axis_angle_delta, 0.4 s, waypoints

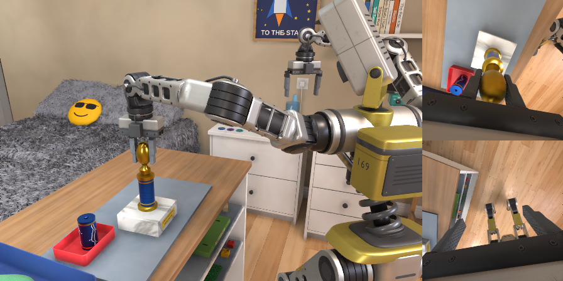R 402 29 326, 0 0 -100, 0 -100 0, 110. L 136 632 217, 0 0 -100, -42 -91 0, 40. Base. Camera -721 622 568, 92 -20 -34, -21 -98 0

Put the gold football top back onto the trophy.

right position: 0.0 0.0 0.0
left position: 0.0 0.0 -0.2; rotation: 0.00 0.00 -1.00 50.7; gripper: 0.0
